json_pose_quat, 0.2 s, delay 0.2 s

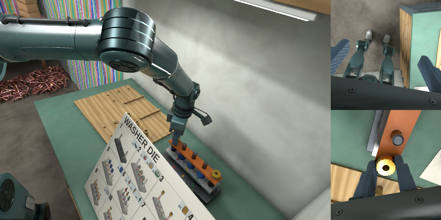R 13 -694 117, 0 0 -100, -81 59 0, 29. L 457 -15 438, 0 0 -100, 0 -100 0, 110. Base. Camera -429 -430 637, 72 -33 -62, -33 -94 12
{"right": {"position": [0.013, -0.694, 0.117], "rotation": [0.001, -0.453, 0.891, -0.002], "gripper": 0.029}, "left": {"position": [0.457, -0.015, 0.438], "rotation": [0.000, 1.000, 0.001, 0.000], "gripper": 0.110}, "base": [0.000, 0.000, 0.000]}

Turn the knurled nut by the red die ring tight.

{"right": {"position": [0.011, -0.693, 0.117], "rotation": [0.004, -0.030, 1.000, 0.001], "gripper": 0.020}}
